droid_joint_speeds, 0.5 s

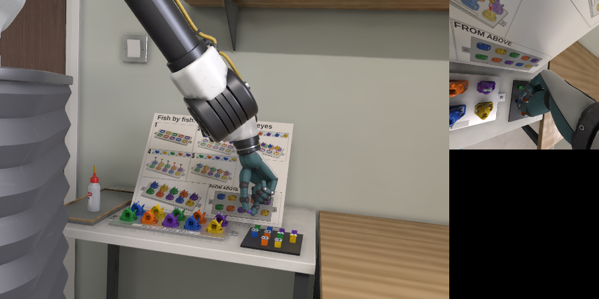R joints 1 40 81 21 -86 49, 311 -541 65, -43 21 -88, 44 -80 -41, 5, tips 15 32 125, 15 60 126, 7 44 71, -10 40 63, -22 39 57. Torso joints 461. Base. Camera -623 -263 336, 97 -21 -13, -21 -98 6

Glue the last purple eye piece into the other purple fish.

[0.00, -0.03, 0.19, 0.37, 0.01, -0.99, 1.00, 0.000, 0.000, 0.000, 0.000, 0.000, 0.000, 0.000, 0.000, 0.000, 0.000, 0.000, 0.000, 0.000, 0.000, 0.000, 0.000, 0.000, 0.000, 0.000]
